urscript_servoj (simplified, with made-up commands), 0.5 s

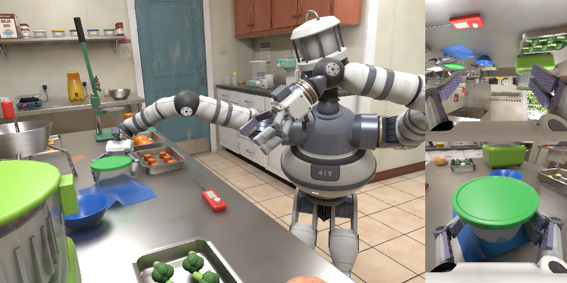R joints 152 46 -65 62 94 -99 57, 411 -603 48, 84 40 -36, 43 -90 0, 104. L joints 138 11 97 83 -83 -53 23, 476 -156 197, 43 -69 -59, 85 53 -1, 120. Torso joints 388. Camera 1141 21 386, -89 -36 -27, -36 93 -5
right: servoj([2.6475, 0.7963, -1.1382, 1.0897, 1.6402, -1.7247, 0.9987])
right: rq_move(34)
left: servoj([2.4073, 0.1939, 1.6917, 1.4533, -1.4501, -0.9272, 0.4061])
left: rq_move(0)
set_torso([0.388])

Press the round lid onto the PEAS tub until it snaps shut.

right: servoj([2.6731, 1.0164, -1.1842, 0.8433, 1.6047, -1.7844, 1.0627])
right: rq_move(42)
left: servoj([2.4076, 0.1926, 1.6916, 1.4512, -1.4487, -0.9287, 0.4051])
